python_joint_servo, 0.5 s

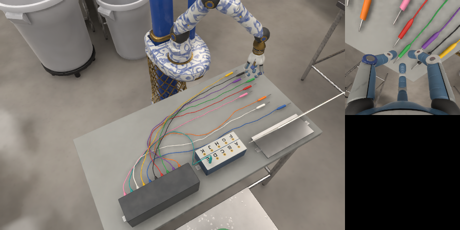R joints -14 29 33 109 -28 46 -123, 409 283 953, 9 -1 -100, -99 -11 -9, 30, tips 0 -23 146, 19 11 147, -20 12 147. Torso joints 554. Base. Camera 1080 -560 2007, -51 24 -83, 47 88 -4
arm.servo_j([-0.251, 0.501, 0.583, 1.910, -0.483, 0.796, -2.149])
arm.gripper.move(0.030)
arm.move_thumb(0.000, -0.023, 0.146)
arm.move_index(0.019, 0.011, 0.147)
arm.move_middle(-0.020, 0.012, 0.147)
torso.move(0.554)
base.move(0.000, 0.000, 0.000)

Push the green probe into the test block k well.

arm.servo_j([-0.263, 0.517, 0.564, 1.945, -0.508, 0.745, -2.113])
arm.move_thumb(0.000, -0.022, 0.147)
